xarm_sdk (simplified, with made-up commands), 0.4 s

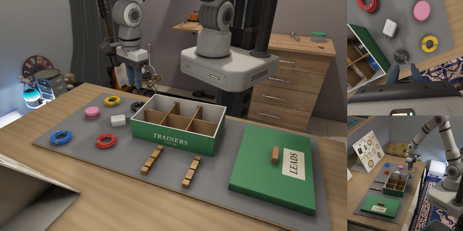R 476 15 108, -1 1 -100, 9 -100 -1, 31. Camera 858 672 456, -54 -64 -54, -76 65 -1
arm.set_servo_cartesian([475.6, 15.5, 107.7, -179.5, 0.3, 5.0])
arm.set_gripper_position(237)

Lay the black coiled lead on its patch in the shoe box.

arm.set_servo_cartesian([476.6, 7.9, 106.5, -180.2, 0.2, 4.3])
